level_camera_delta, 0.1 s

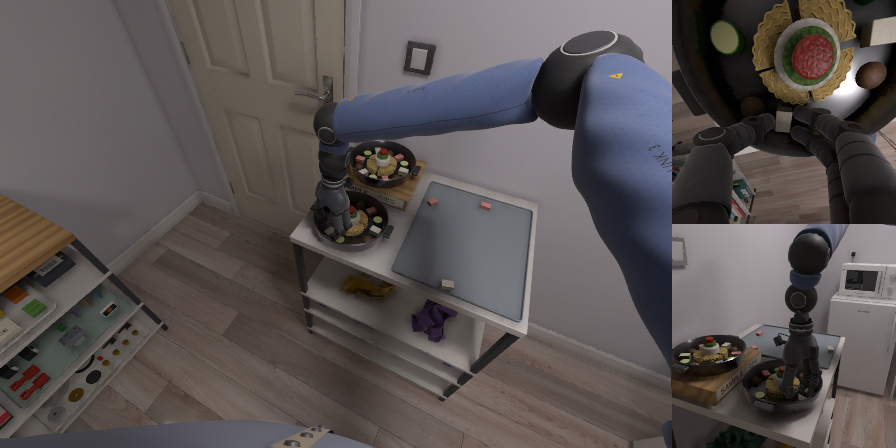R -20 702 607, -6 100 -4, 69 1 -73, 22, tips 0 -24 176, 15 22 178, -15 20 178. Camera 738, 0 75 67, 100 0 0

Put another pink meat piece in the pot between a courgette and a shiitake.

R500486500500500500501t500500500i500500500m500500500
